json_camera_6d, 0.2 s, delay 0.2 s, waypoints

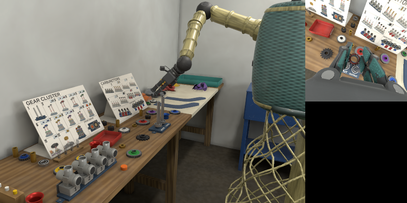R 23 -68 1500, -67 63 39, 28 -26 92, 31. Base. Camera 601, 2 -96 -28
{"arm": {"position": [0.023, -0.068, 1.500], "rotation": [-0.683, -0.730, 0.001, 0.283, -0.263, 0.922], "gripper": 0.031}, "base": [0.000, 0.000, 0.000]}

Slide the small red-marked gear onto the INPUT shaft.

{"arm": {"position": [0.033, -0.039, 1.488], "rotation": [-0.683, -0.730, 0.001, 0.282, -0.263, 0.923], "gripper": 0.001}, "base": [0.000, 0.000, -0.001]}
